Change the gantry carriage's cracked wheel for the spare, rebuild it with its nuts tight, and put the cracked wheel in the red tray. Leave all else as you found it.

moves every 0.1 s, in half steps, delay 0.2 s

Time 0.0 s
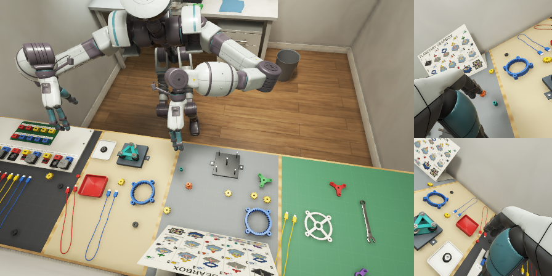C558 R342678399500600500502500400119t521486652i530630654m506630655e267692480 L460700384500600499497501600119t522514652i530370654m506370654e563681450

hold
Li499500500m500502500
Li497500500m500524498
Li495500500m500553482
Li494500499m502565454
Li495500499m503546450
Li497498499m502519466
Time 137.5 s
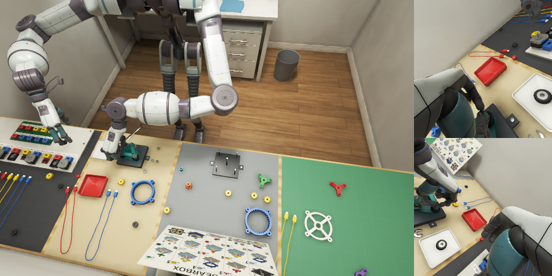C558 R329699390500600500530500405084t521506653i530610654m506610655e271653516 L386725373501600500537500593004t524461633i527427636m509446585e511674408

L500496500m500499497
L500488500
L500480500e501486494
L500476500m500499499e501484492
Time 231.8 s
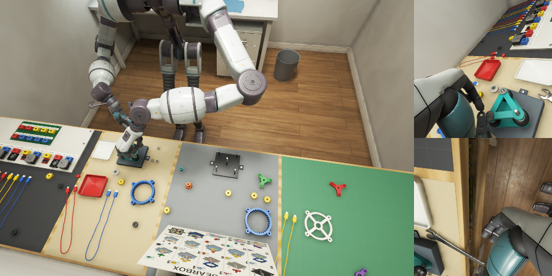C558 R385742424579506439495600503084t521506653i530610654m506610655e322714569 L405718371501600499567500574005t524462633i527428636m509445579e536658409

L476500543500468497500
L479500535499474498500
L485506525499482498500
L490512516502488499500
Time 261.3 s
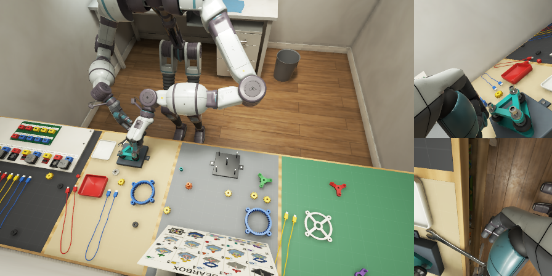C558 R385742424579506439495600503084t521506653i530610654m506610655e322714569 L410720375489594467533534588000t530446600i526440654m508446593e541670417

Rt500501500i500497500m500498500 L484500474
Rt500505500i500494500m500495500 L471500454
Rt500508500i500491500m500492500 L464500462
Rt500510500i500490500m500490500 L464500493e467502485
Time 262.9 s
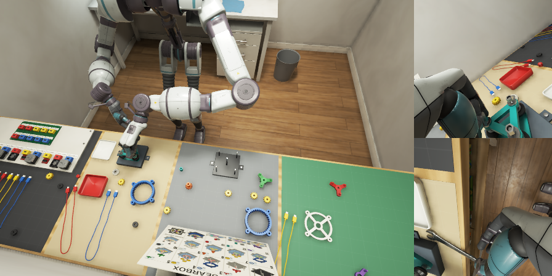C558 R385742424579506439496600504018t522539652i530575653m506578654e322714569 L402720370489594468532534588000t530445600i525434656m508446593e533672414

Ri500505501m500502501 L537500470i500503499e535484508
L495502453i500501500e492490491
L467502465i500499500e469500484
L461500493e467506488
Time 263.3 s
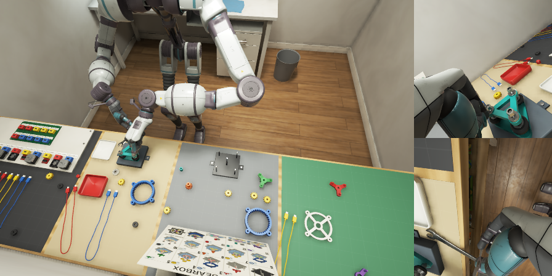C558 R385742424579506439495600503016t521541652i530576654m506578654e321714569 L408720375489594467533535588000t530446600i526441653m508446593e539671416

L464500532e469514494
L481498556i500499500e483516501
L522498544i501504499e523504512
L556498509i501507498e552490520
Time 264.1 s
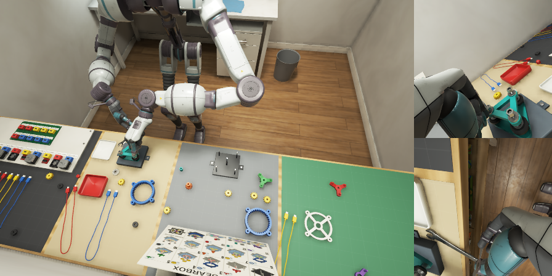C558 R386742424579506439495600503023t521536653i530580655m506580655e321714569 L409720373489594467532535588000t530445600i526440654m508446593e539671416

L463500530i500498501
L478500556
L522500544e522504511
L557498510i500506498e552486517
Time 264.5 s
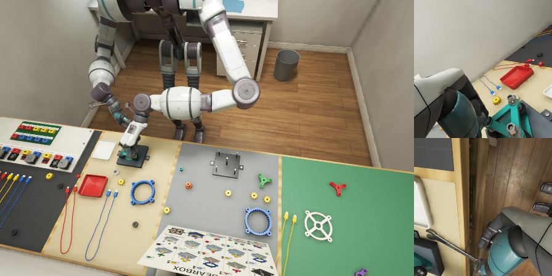C558 R385742424579506439495600504023t521536653i530580655m506580655e322714569 L403720370489594467533535588000t530445600i525434656m508446593e534671414

L539498471e535482508
L493502454i500501500e491490492
L465502464
L462500492
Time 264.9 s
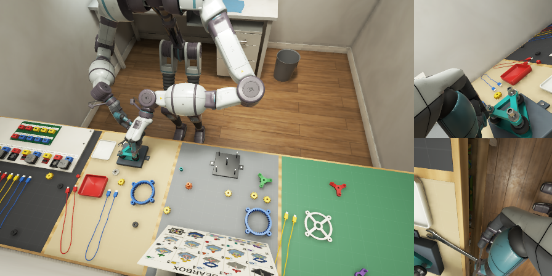C558 R386741424579506439495600503023t521536653i530580655m506580655e321714569 L409720373489594467532535588000t530446600i526440654m508446593e539671416

L465500533
L483498558i500502499e484516500
L522498544i501507498e522502511
L556498509i501509497e554486518
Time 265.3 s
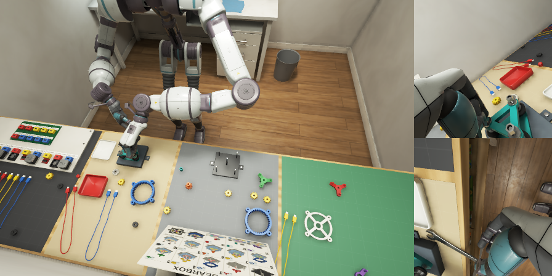C558 R385742424579506439496600504024t521536653i530580655m506580655e322714569 L402720370489594467533534588000t530445600i525434656m508446593e534672414

L537500470i500503499e535484508
L496504454e494490492
L467502465i500499501
L464496493
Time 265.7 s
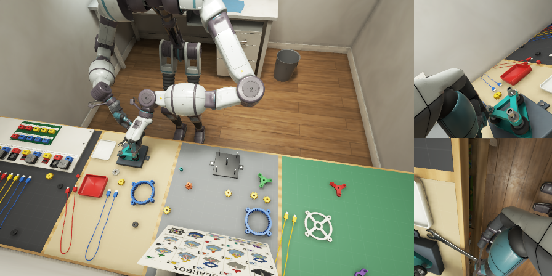C558 R386741424579506439495600503024t521536653i530580655m506580655e321714569 L409720373489594467533535588000t530445600i526442653m508446593e539670416

L472490533i499495502
L491482559i500503499e496506501
L505486550i501505499
L508496522i501507498
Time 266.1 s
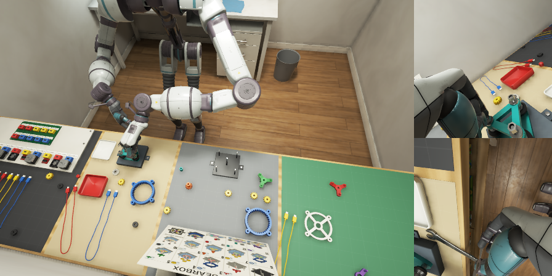C558 R385742424579506439495600504024t521536653i530580655m506580655e322714569 L404719370489594467533535588000t530445600i525433656m508446593e535671414

Li500503499
hold
Li500501500
hold
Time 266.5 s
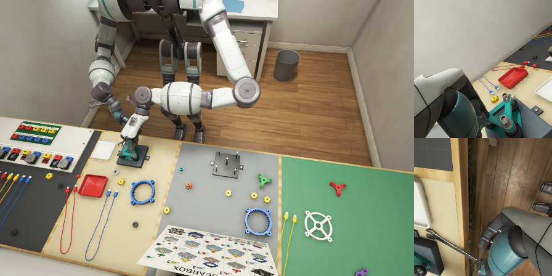C558 R386742424579506439495600503024t521536653i530580655m506580655e322714569 L404717377489594467533535588000t530445600i526440654m508446593e535671414

L512502498
L534512491
L531516475i500501500
L502512458e501492494
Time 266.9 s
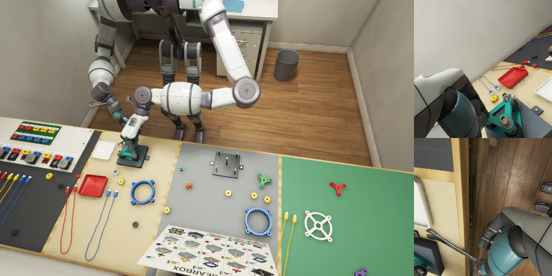C558 R385742424579506439495600503024t521536653i530580655m506580655e322714569 L405718377489594467533535588000t530445600i526440654m508446593e536671415

L473504457i500501500e475492482
L462500479
L469492515i500498501
L486486550i500502499
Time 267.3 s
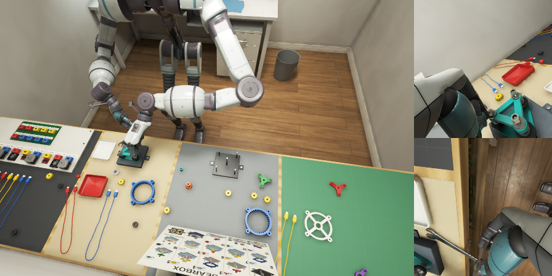C558 R386742424579506439495600503024t521536653i530580655m506580655e322714569 L407720369490594467532535588000t530446600i526442653m508446593e537670415

L501482556e503504503
L506492536i501506498
L505496509
Li500499500
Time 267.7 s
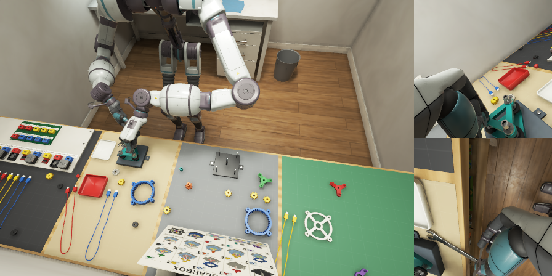C558 R385742424579506439496600503024t521536653i530580655m506580655e322714569 L403718375489594467533535588000t530445600i526440654m508446593e535671414

hold
hold
hold
hold
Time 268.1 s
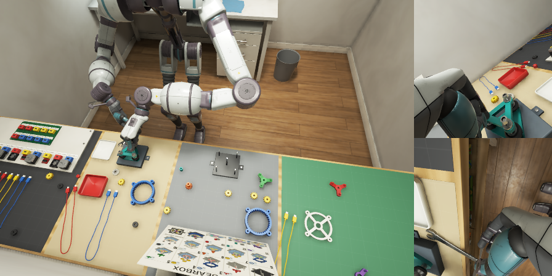C558 R385742424579506439495600503024t521536653i530580655m506580655e322714569 L404717376489594467533535588000t530446600i526440654m508446593e535671414

L498500501
hold
hold
hold
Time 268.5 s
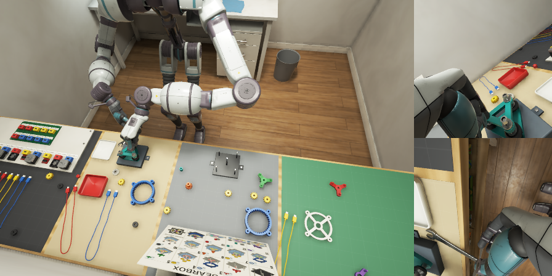C558 R385742424579506439495600503024t521536653i530580655m506580655e322714569 L404717377489594467533535588000t530446600i526440654m508446593e535671414

L525510493
L542520482
L525518464e522492505
L488508453e486490489
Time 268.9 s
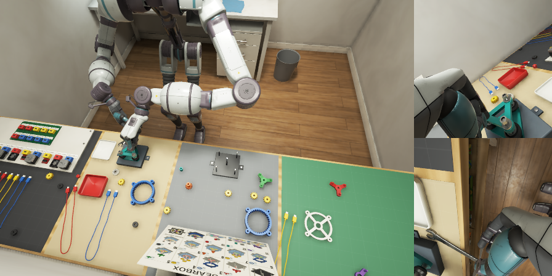C558 R385742424579506439496600503024t521536653i530580655m506580655e322714569 L405718376489594467533535588000t530446600i526440654m508446593e536671415

L465500466e468498482
L467496494e470504488
L476492535i500498501e483508495
L494484559i500502499e497506503
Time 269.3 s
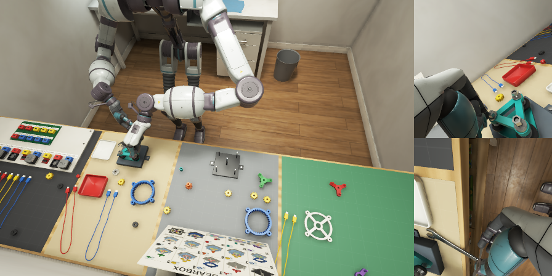C558 R386741424579506439495600503024t521536653i530580655m506580655e322714569 L407720368490594467532535588000t530446600i526440654m508446593e537670414

L506490552
Li500502499
Li500499500
L499500498
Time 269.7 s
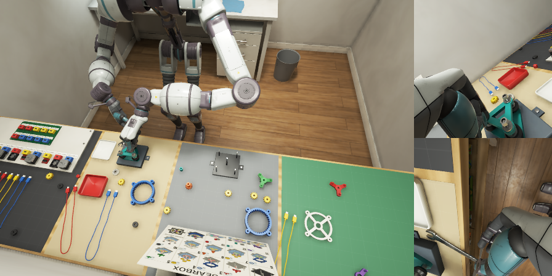C558 R385742424579506439496600503024t521536653i530580655m506580655e322714569 L404718376489594467533535588000t530446600i526440654m508446593e535671414

L498498501
L499490514
L500486528
L498490548
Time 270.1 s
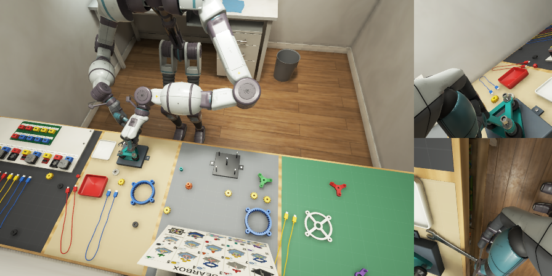C558 R385742424579506439495600503024t521536653i530580655m506580655e322714569 L404717376489594467533535588000t530446600i526440654m508446593e535671414

L498500558e493514503
L496518549e491518505
L497530531e493518508
L499524514
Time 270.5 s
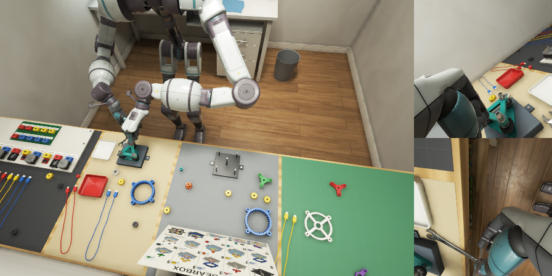C558 R385742424579506439495600503024t521536653i530580655m506580655e322714569 L404716385489594467533535588000t530446600i526440654m508446593e535673415

hold
L500502500
hold
hold
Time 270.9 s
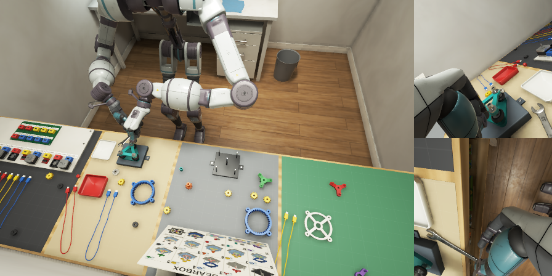C558 R385742424579506439495600503024t521536653i530580655m506580655e322714569 L404720389489594467533535588000t530446600i526440654m508446593e534675416

hold
L487500477
L473500457
L464500465e468498482
L464500493i500498501e466502486
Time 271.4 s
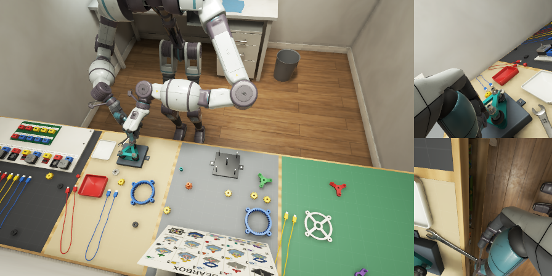C558 R386742424579506439495600503024t521536653i530580655m506580655e322714569 L402720386489594467533535588000t530446600i526441653m508446593e533675416

L467502532i500499501e467514494
L481500559e478520502
L522500546i500504499e519508511
L556498509i501511497e555488517
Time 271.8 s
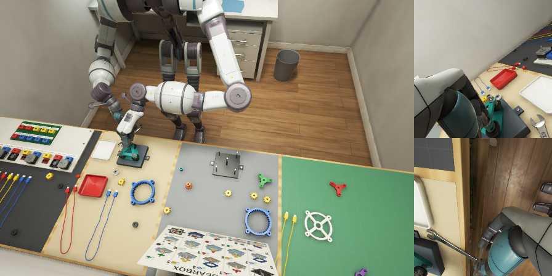C558 R385742424579506439495600504024t521536653i530580655m506580655e322714569 L396720386489594467533535588000t530445600i525432656m508446593e527676413

L539500469i500503499e539482507
L495502450e499488493
L465504464i500501500e471498487
L461498493i500501500e467504488
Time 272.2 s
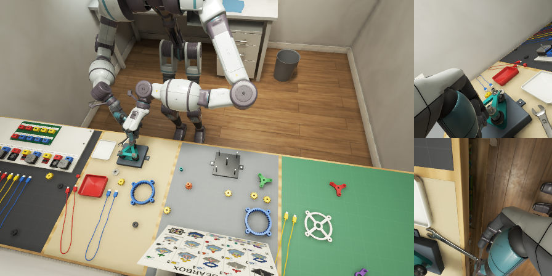C558 R386741424579506439495600503024t521536653i530580655m506580655e321714569 L403720387489594467533535588000t530445600i526441653m508446593e533675415

L466498535i500501500e468514495
L485500558e478520502
L524498545e519506511
L557500510i501507498e555490517
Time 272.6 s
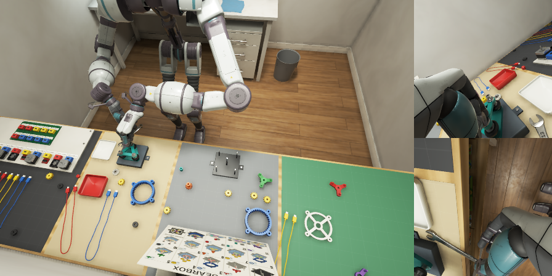C558 R385742424579506439496600504024t521536653i530580655m506580655e322714569 L396720386489594467533535588000t530445600i525434655m508446593e527676413

L537498470i500502499e539482507
L494502451i500501500e499488493
L465502464e470498486
L461500493i500497501e467506488
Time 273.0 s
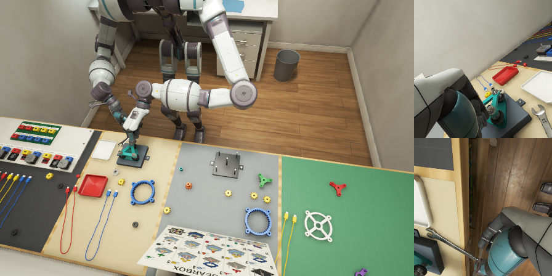C558 R386741424579506439495600503024t521536653i530580655m506580655e321714569 L402720387489594467533535588000t530445600i526442653m508446593e533675416

L462500533i500499501e464516493
L480498558i500501500e476520502
L521498545i500503499e517506512
L557498510i500505498e554490516
